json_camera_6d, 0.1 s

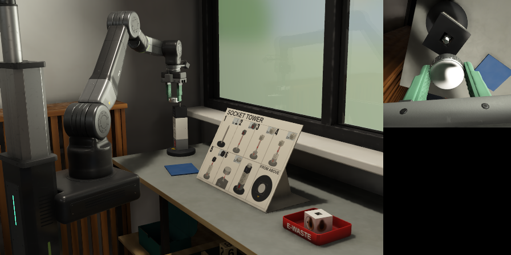R -79 -132 2115, 2 98 21, 81 10 -58, 47. Base. Camera 575, -2 -98 -21
{"arm": {"position": [-0.079, -0.132, 2.115], "rotation": [0.590, -0.178, 0.787, 0.807, 0.105, -0.581], "gripper": 0.047}, "base": [0.000, 0.000, 0.000]}

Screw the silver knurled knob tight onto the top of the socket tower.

{"arm": {"position": [-0.072, -0.133, 2.119], "rotation": [0.548, -0.186, 0.816, 0.836, 0.092, -0.541], "gripper": 0.037}, "base": [0.000, 0.000, 0.000]}
